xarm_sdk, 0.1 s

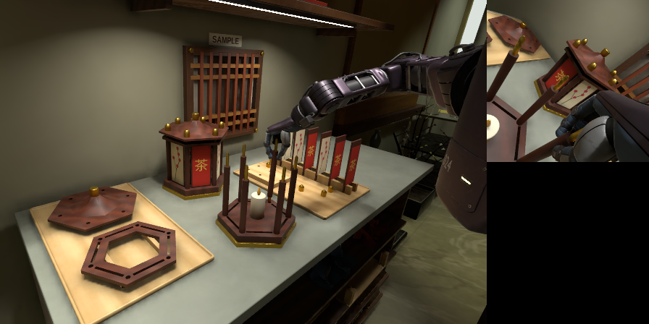R 406 -332 178, 5 -3 -100, 96 -26 6, 8, tips 13 27 104, 20 48 105, 4 48 105, -9 36 47, -18 36 43. Base. Camera 293 394 446, 25 -89 -37, -96 -29 6
arm.set_servo_cartesian([406.3, -332.4, 177.7, 176.6, 0.7, 74.9])
arm.set_gripper_position(82)
arm.move_thumb(12.6, 27.4, 104.0)
arm.move_index(19.7, 47.7, 105.2)
arm.move_middle(4.3, 47.9, 105.4)
arm.move_ring(-8.9, 36.1, 47.0)
arm.move_little(-18.5, 35.5, 42.9)
base.move(0.0, 0.0, 0.0)

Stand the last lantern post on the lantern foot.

arm.set_servo_cartesian([406.2, -332.5, 173.0, 176.6, 0.7, 74.9])
arm.set_gripper_position(0)
arm.move_thumb(14.6, 42.1, 99.2)
arm.move_index(17.8, 38.8, 101.5)
arm.move_middle(4.4, 41.5, 102.0)
arm.move_ring(-9.1, 36.3, 46.6)
arm.move_little(-18.2, 35.6, 43.0)
base.move(-0.1, 0.0, 0.0)
